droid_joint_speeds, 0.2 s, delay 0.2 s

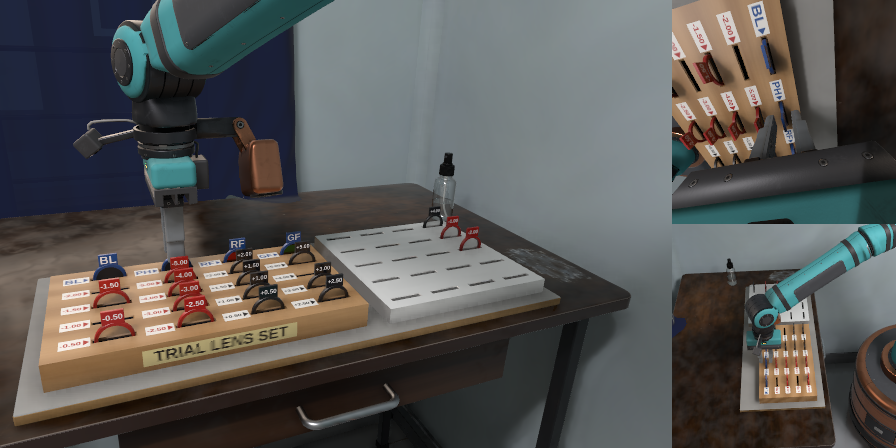R joints -22 11 101 0 68 111, 698 253 71, 0 0 -100, 100 1 0, 22. Camera 68 317 338, 85 -39 -35, -40 -92 4

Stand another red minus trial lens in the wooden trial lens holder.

[0.02, -0.04, -0.07, 0.00, 0.11, -0.02, 0.80]
